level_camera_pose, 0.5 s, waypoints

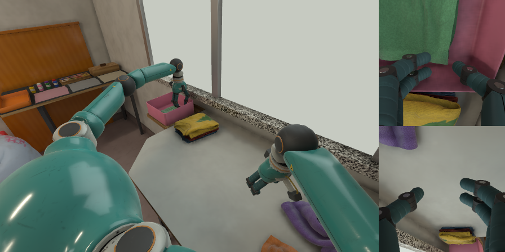R 189 470 367, 0 94 34, -96 10 -28, 50, tips 0 -34 145, 12 33 146, -12 33 146. L -85 524 1005, 3 100 2, 77 -4 64, 29, tips 0 23 145, 12 -23 147, -12 -22 147. Base. Camera 598, -4 56 83, 100 8 0
R547618342500594534404510472050t500500500i500500500m500500500 L479631501503600502577496564029t500500500i500500500m500500500 B500500500

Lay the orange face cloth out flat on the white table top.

R547617342500594534404510472050 L474617501504600503576495564032t500502500i500499500m500498500
